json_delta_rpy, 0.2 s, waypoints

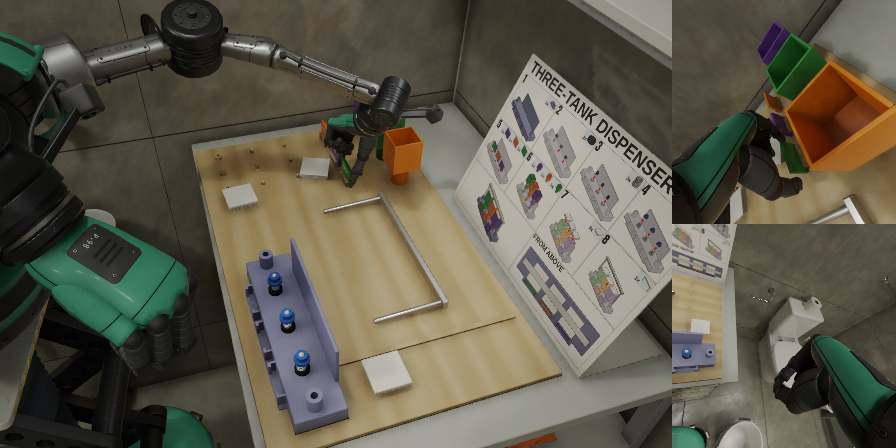R 312 -237 321, 0 1 -100, 90 -44 -1, 0, tips 15 37 123, 18 48 125, 7 44 68, -10 41 61, -22 40 55. L 564 345 49, -24 -4 -97, 17 -99 0, 37, tips 15 -11 125, 15 -82 126, 6 -43 74, -10 -40 66, -21 -39 59. Base. Camera 413 -546 729, 10 73 -68, 99 -14 0

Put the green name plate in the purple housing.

{"right": {"position": {"x": -0.3, "y": -0.1, "z": 0.0}, "thumb": {"thumb_x": 0.0, "thumb_y": 2.2, "thumb_z": -0.7}, "index": {"index_x": -0.5, "index_y": 1.2, "index_z": 0.0}, "middle": {"middle_x": 0.0, "middle_y": 0.0, "middle_z": 0.3}, "ring": {"ring_x": -0.1, "ring_y": -0.1, "ring_z": 0.4}, "little": {"little_x": 0.3, "little_y": -0.3, "little_z": 0.3}}, "left": {"position": {"x": 0.1, "y": 0.3, "z": -2.2}, "rotation": {"roll": 0.0, "pitch": -0.1, "yaw": 0.0}, "grip": 0.39, "thumb": {"thumb_x": 0.1, "thumb_y": 0.3, "thumb_z": 0.0}, "index": {"index_x": 0.0, "index_y": -0.2, "index_z": 0.0}, "middle": {"middle_x": 0.2, "middle_y": -0.1, "middle_z": -0.3}, "ring": {"ring_x": -0.1, "ring_y": -0.6, "ring_z": -0.8}, "little": {"little_x": -0.5, "little_y": -0.4, "little_z": -0.8}}, "base": {"forward": 0.1, "left": 0.0, "turn_left": 0.0}}
